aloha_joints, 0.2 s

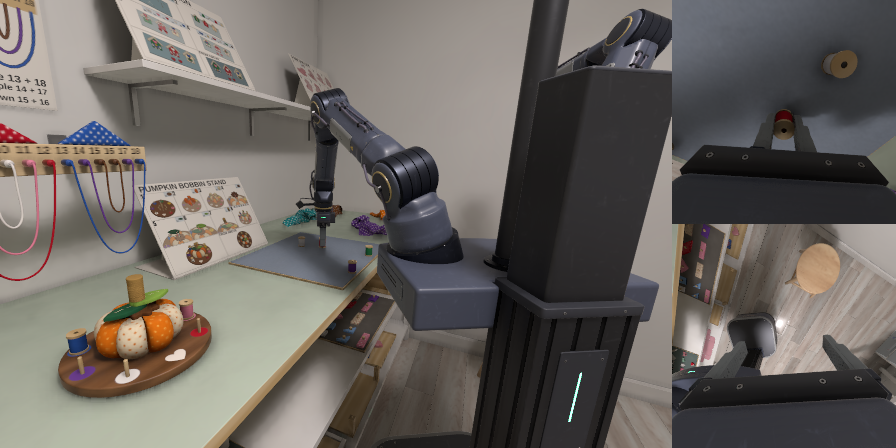R joints 9 7 -2 88 -20 82 -8, 408 -368 371, 0 0 -100, 0 -100 0, 110. L joints 16 53 -3 80 -25 43 89, 538 337 43, 0 0 -100, 100 -3 0, 25. Torso joints 576. Base. Camera -573 421 378, 97 -12 -23, -11 -99 3
[0.275, 0.923, -0.046, 1.402, -0.435, 0.753, 1.553, 0.23, 0.153, 0.120, -0.035, 1.536, -0.343, 1.427, -0.148, 1.00, 0.576, 0.000, 0.000, 0.000]

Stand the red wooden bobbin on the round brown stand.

[0.330, 0.802, -0.057, 1.565, -0.446, 0.694, 1.511, 0.00, 0.153, 0.120, -0.035, 1.537, -0.343, 1.425, -0.148, 1.00, 0.577, 0.000, 0.000, -0.001]
